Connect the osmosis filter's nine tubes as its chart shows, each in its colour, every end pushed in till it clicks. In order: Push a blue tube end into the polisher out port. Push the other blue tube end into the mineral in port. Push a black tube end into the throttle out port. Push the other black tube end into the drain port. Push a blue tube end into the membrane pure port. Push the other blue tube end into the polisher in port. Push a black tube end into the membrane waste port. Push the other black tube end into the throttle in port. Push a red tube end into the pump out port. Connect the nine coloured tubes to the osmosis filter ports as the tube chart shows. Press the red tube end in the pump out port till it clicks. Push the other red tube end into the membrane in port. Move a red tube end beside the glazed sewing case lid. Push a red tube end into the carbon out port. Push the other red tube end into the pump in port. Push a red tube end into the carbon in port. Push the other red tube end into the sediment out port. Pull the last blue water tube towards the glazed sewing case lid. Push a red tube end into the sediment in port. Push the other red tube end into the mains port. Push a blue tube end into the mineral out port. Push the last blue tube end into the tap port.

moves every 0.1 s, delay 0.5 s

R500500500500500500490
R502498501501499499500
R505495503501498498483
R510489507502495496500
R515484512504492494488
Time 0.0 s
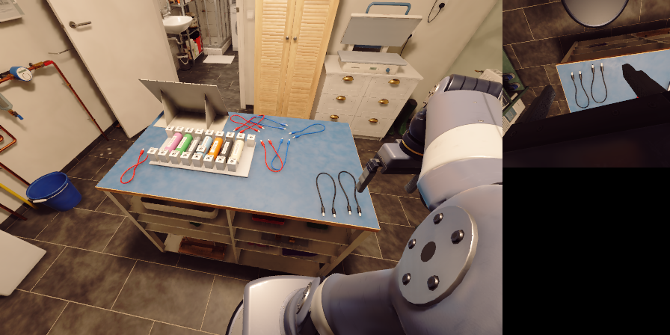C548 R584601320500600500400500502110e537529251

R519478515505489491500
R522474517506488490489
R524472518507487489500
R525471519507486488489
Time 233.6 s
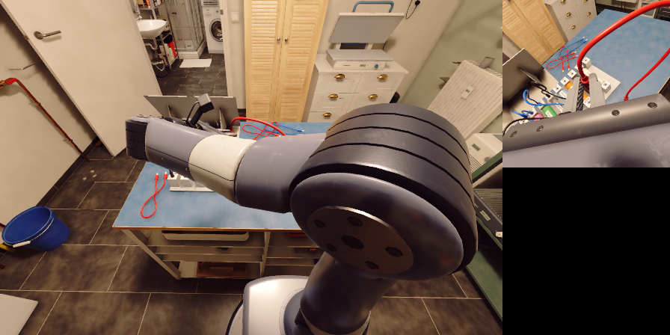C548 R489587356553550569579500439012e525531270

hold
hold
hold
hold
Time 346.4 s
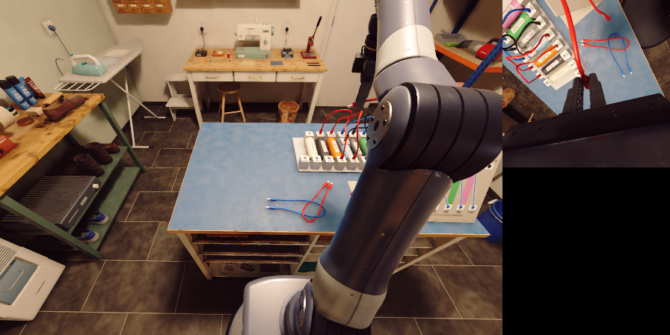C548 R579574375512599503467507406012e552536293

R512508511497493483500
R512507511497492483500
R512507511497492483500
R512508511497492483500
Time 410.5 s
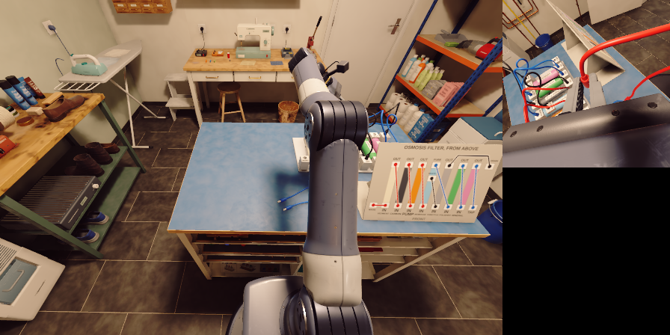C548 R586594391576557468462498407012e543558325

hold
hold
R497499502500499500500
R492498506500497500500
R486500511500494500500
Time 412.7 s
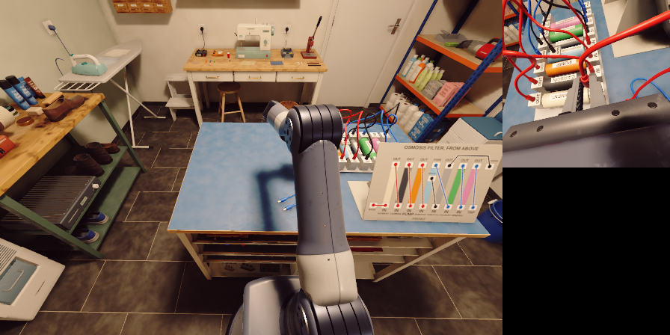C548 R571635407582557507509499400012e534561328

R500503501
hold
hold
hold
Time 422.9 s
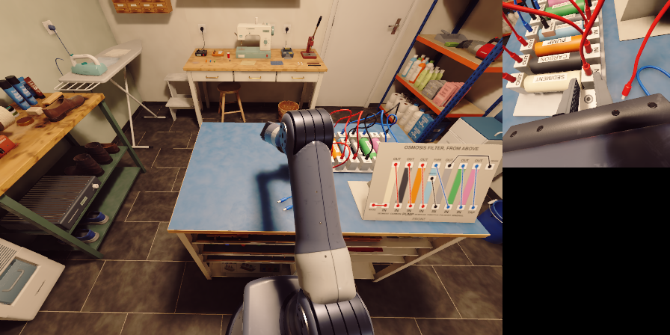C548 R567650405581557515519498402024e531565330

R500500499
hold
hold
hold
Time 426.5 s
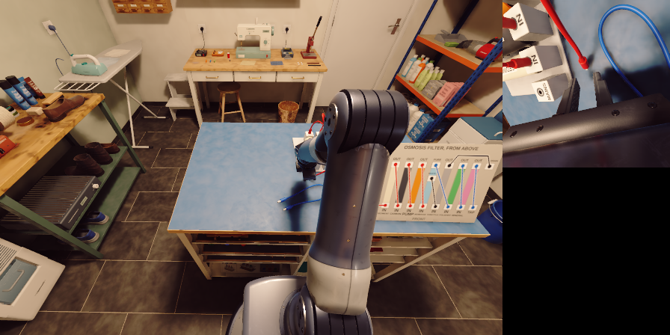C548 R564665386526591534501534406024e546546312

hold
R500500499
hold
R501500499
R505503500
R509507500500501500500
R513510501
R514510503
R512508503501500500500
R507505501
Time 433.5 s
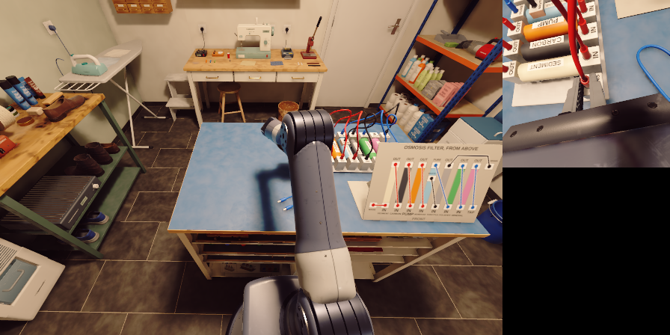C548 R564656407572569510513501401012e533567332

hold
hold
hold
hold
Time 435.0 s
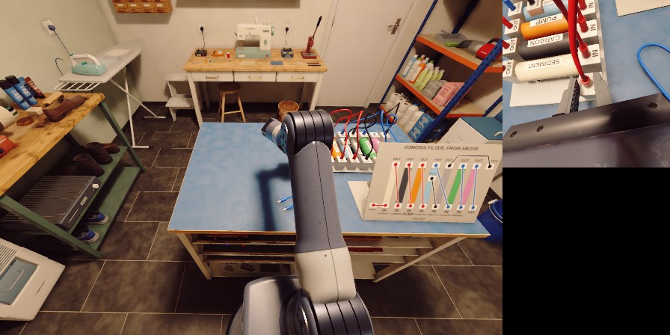C548 R564657407571570510513500401024e533567332

R479478496
R484483497
R490489498
hold
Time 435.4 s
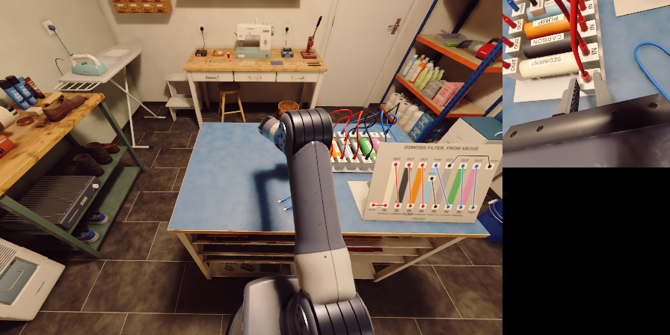C548 R560653406571570510513501401024e531565330

hold
hold
hold
hold
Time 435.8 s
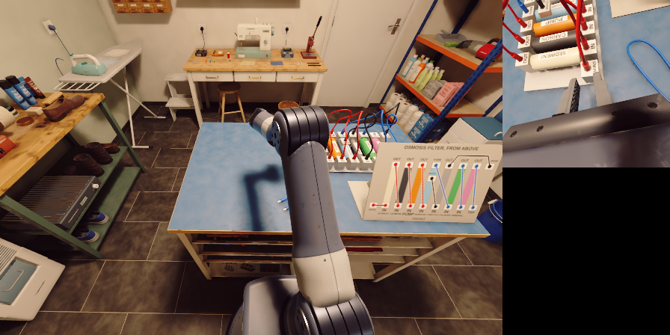C548 R551644405571570510513501401024e527562327

hold
R501499498
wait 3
R498497499499499502500
R494494498499498504500
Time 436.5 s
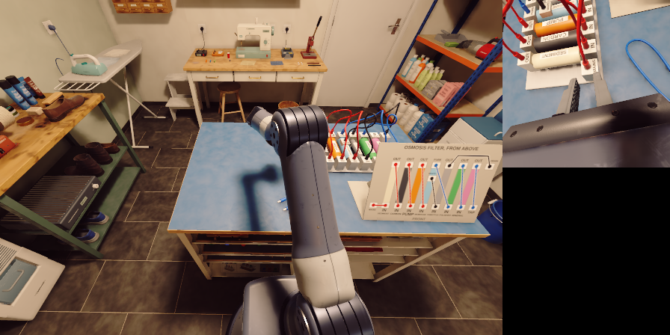C548 R550643405571570510513500401024e527562327

R489488497499497508500
R484484495498495511500
R480481494497494513500
R477480493496493514500
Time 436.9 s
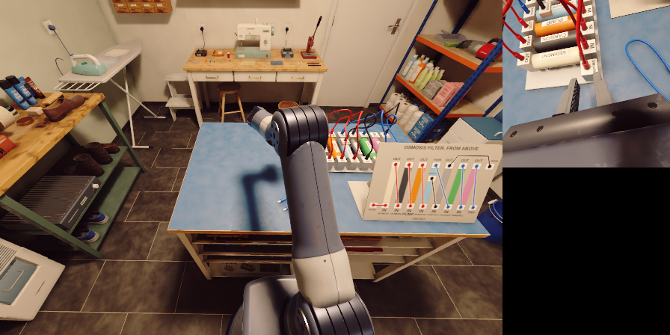C548 R550643404571570510513500401024e527561327

R477479491496491515500
R479480488496491516500
R481483485496491515500
R483486481496491515500
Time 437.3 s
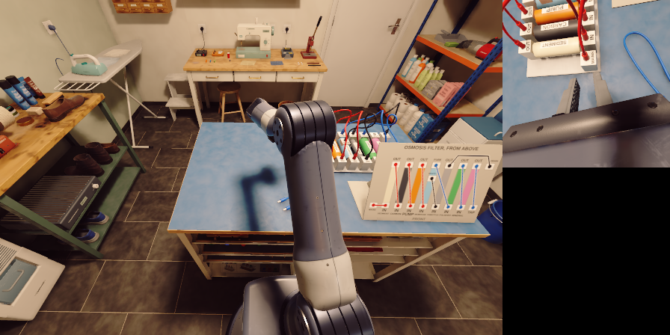C548 R544638403561579511519499402024e527557323

R486491477495491515500
R490496473494492514500
R493503471493493514500
R497508470492494514500
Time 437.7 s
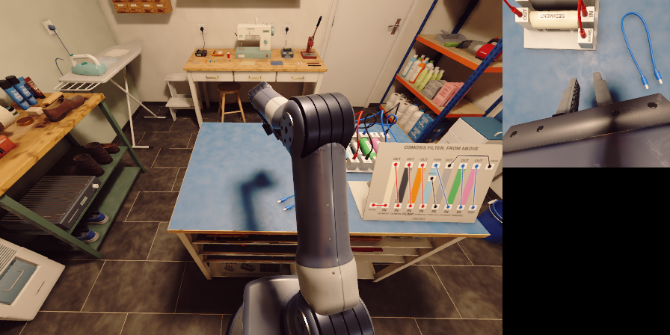C548 R534630399540591513532499405024e529549315

R502514471491495515500
R505519473491496516500
R506523476491498516500
R507524478492500516500
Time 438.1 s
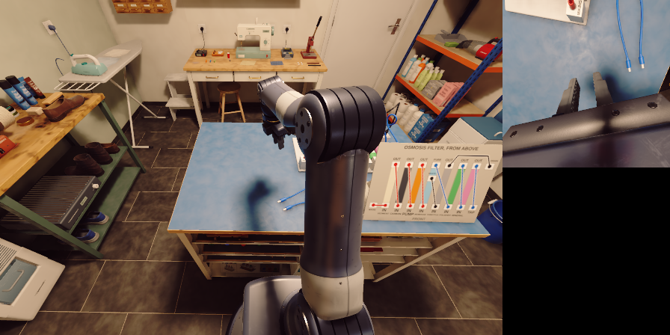C548 R529627389519598509544500410024e533543306

R509526479493501516500
R510528481493502516500
R509530482493503516500
R509531483494504515500
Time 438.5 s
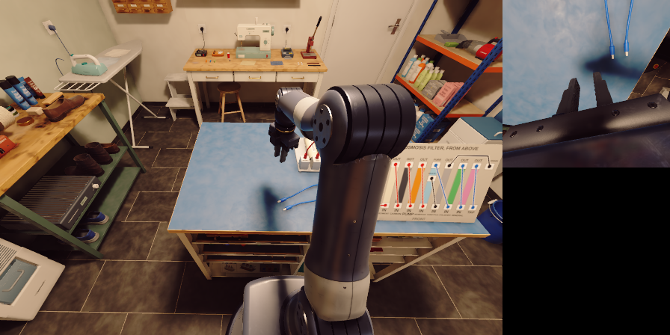C548 R529634377495600496550499413024e538540302

R508532485494505514500
R507534487494505513500
R505531490494504510500
R504526492495504507500
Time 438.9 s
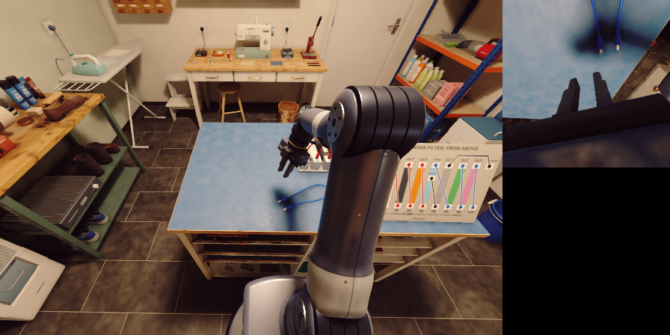C548 R533646369471595486548501412024e545542306

R502518495497503504500
R501511497498501502500
hold
R501501499
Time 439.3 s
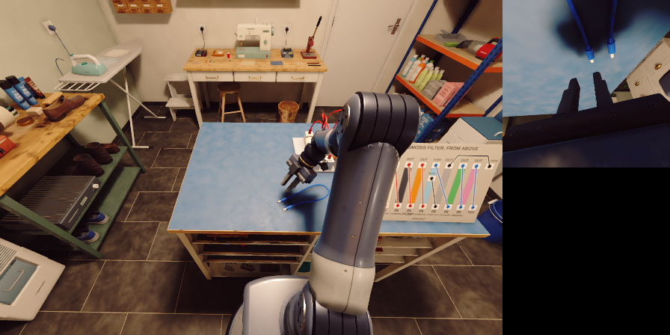C548 R536660363452585480541502409024e553549314

hold
hold
R498503497500499502500
R497508496499498504500
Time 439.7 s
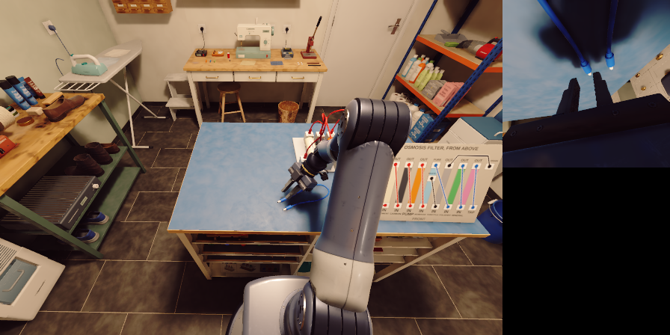C548 R537668361446581478538500408024e557555320

R498512496498498504500
R499513497499498503500
R499510498
R500507499
R500504499500500500500
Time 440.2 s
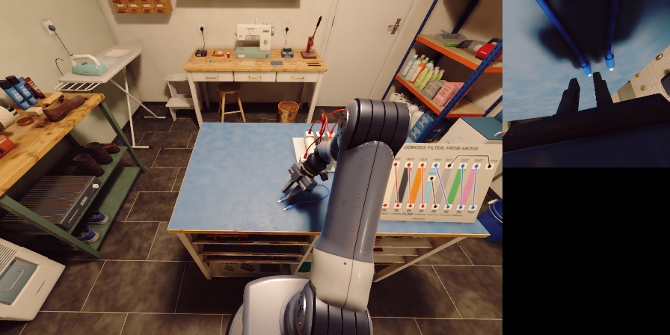C548 R536668361446581477539500408024e557555321

hold
hold
R500499500500500500475
hold
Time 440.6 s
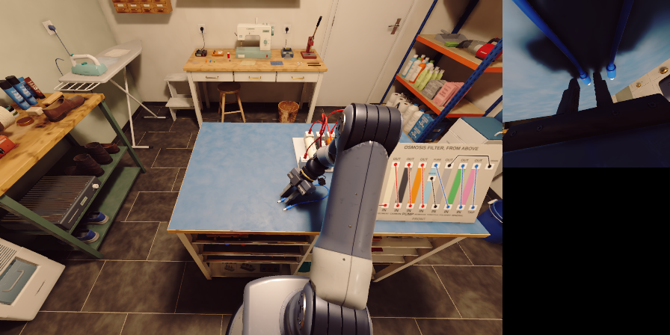C548 R536673359443578475541500409024e558560325

hold
hold
hold
hold
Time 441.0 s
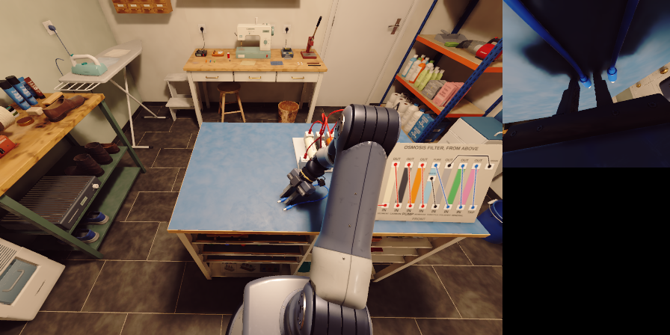C548 R536675359443578474541500409024e559560325

hold
R501496499501500500500
R503491500502500499500
R506482500504500497500
R509474500505500496500
R513467498507499493500
R516463496508498490500
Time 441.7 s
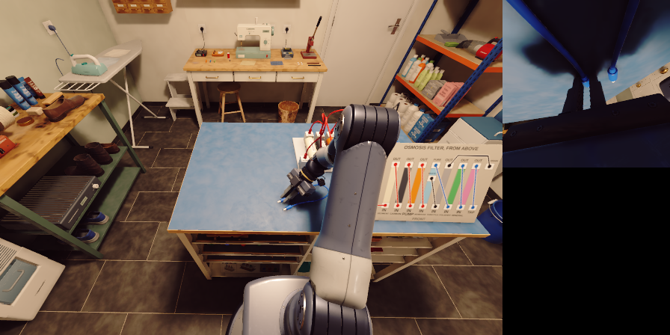C548 R536674360442578474541500409012e559560325

R519462492509497487500
R521463490509497485500
R521466489508497484500
R521469489507496484500
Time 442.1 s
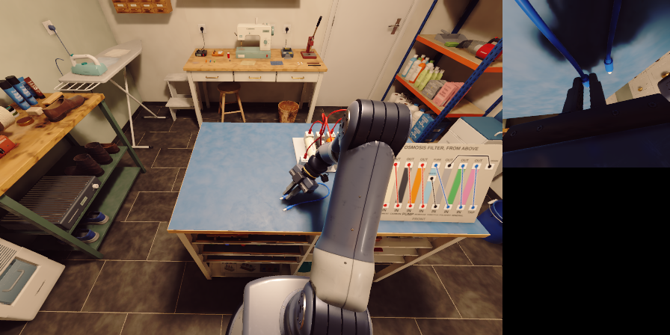C548 R538667360445581479541504409012e558554320

R521471488507496484500
R521471488508496483500
R520471488509496483500
R520470488508497484500
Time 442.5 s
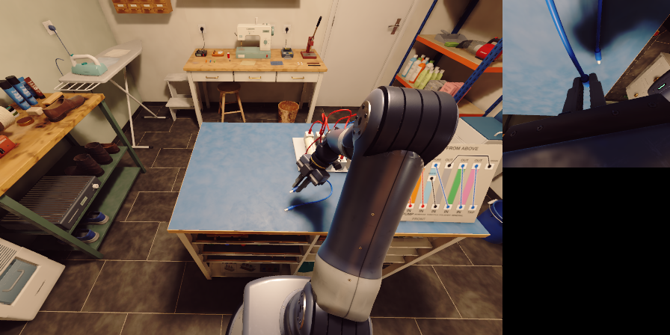C548 R546651358462592489545508411012e554541303

R521470489509498484500
R522469489509498484500
R521469489509498484500
R521469489510498484500
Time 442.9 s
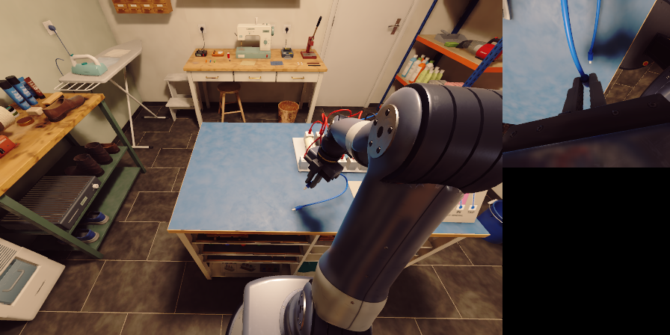C548 R555638353486599499552506415012e548533285

R520469489510498484500
R521468488510499484500
R521467488510499484500
R521467489510499484500
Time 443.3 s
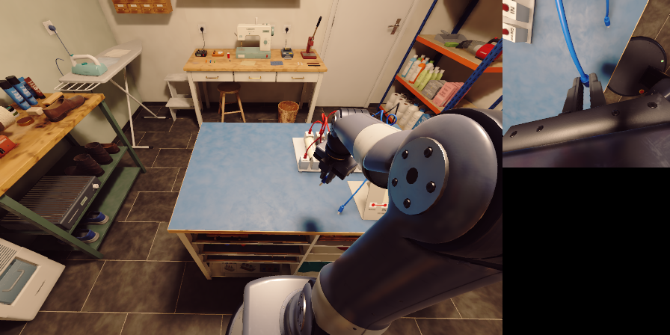C548 R564625348509599512557505418012e544529267

R522466488510500484500
R522466488510501485500
R519469489509501486500
R516472490508501488500
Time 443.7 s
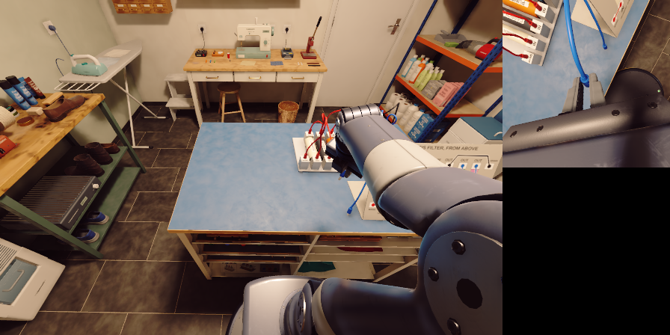C548 R573611344532591528560503420012e540529249

R511480493505500491500
R507488496503500494500
hold
R501498500
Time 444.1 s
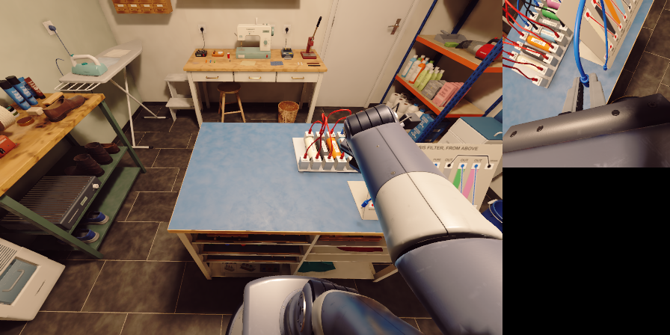C548 R583597339551576541562501421012e537532234

hold
hold
hold
hold
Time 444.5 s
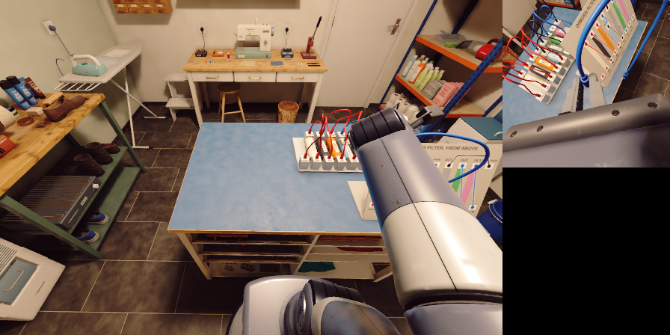C548 R588588336561564547561500421012e535535227

R501501501
hold
hold
R500500500
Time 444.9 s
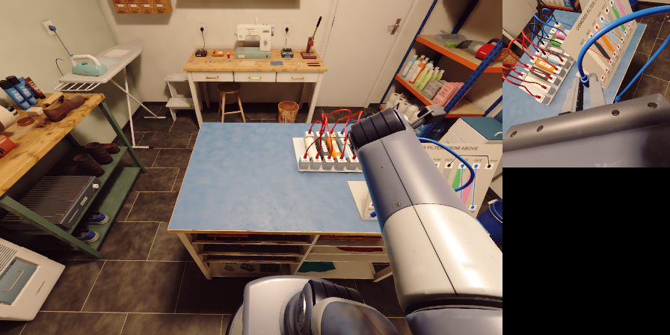C548 R588587336561564547561500421012e535535226

hold
hold
hold
B500496500
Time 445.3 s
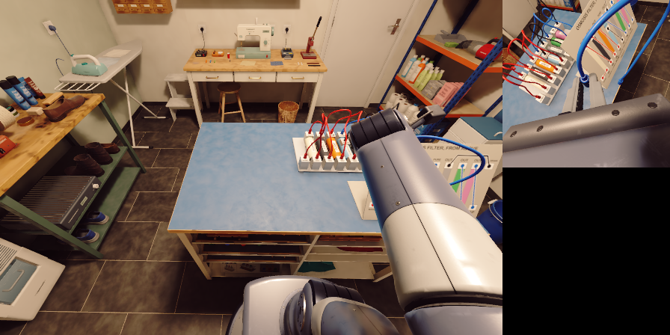C548 R588588336561564547561500421012e535535227

B499490501
B498484501
B497478501
B497472501
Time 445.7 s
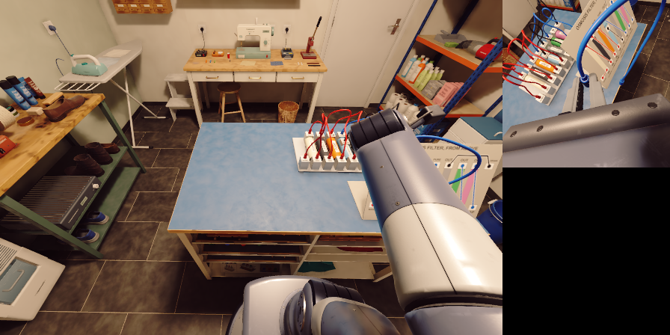C548 R588588336561564547561500421012e535535227

B497465502
B496460502
B495456503
B495451503
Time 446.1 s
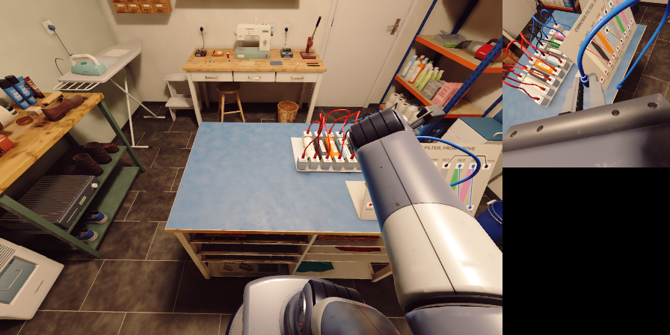C548 R588588336561564547561500421012e535535227

B495447503
B494442503
B493439503
B493436503
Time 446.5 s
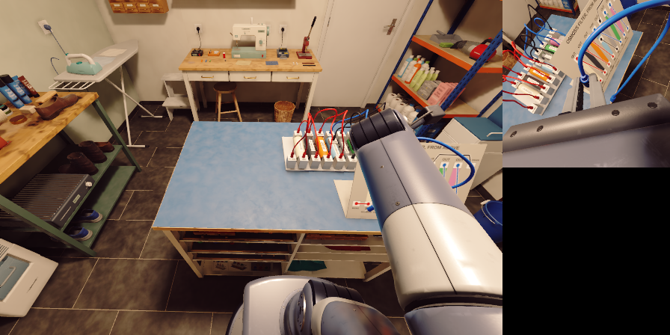C548 R588588336561564547561500421012e535535226

B493432504
B493430504
B493430504
B492428504
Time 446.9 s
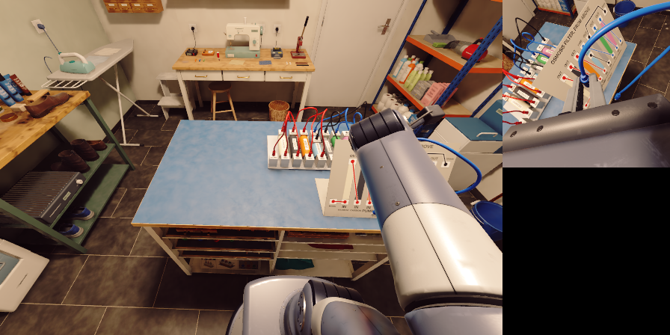C548 R588588336561564547561500421012e535535227

B492428504
B493428504
B493428504
B493428504
